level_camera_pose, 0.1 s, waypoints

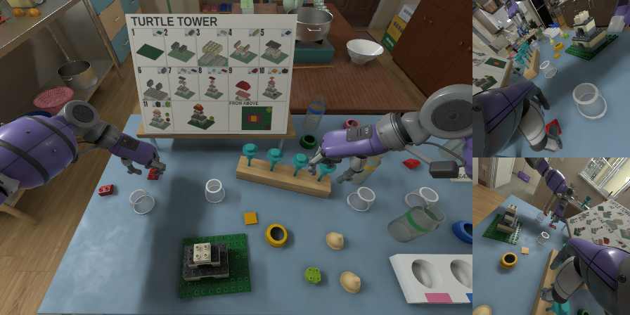R 200 387 254, 0 100 0, -94 0 34, 26, tips 16 19 124, 15 75 125, 7 43 74, -10 40 66. L -256 518 342, 0 100 0, -100 0 3, 20, tips 17 -23 107, 17 -72 108, 6 -43 74, -10 -40 66. Base. Head 0 52. Camera 1314, 0 79 61, 100 0 0
R550597313500600500406500534026t500500500i500500500m500500500r500500500 L436629336500600500400500503020t500500500i500500500m500500500r500500500 B500500500 E500500

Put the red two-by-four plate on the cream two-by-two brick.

R550597313500600500406500533026r500500499 L436636343500600500400500503019 B501500500 E499499
